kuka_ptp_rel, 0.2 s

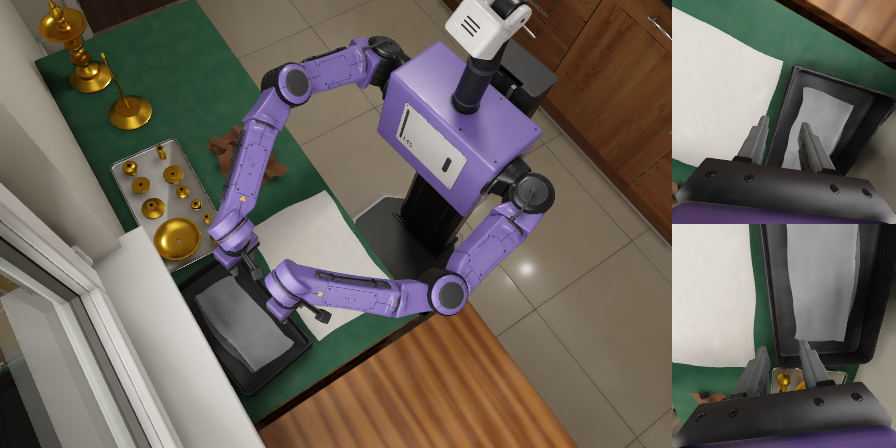R joints 111 9 52 56 100 91 -88, 629 -99 125, 0 0 -100, 99 11 0, 42. L joints 77 10 119 60 -66 -134 9, 611 68 126, 0 0 -100, 99 10 0, 42. Torso joints 692. Base. Camera 797 327 1335, -31 -27 -91, -76 65 7

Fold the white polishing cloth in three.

R: PTP_REL {A1 0.50, A2 1.47, A3 0.26, A4 2.67, A5 -0.61, A6 -0.78, A7 -5.76}
L: PTP_REL {A1 0.19, A2 3.81, A3 -3.91, A4 8.88, A5 3.88, A6 1.30, A7 12.69}
